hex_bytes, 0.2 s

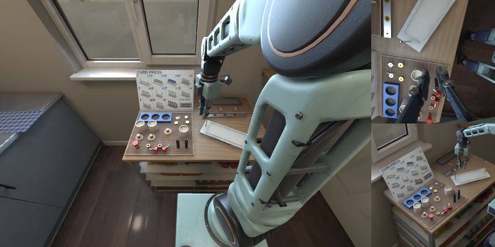R 87 422 430, 0 100 -1, 41 -1 -91, 20. Base. Camera 1561, 0 76 65, 100 0 0

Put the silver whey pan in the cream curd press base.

9FD82093F807809A6ADAE800800800
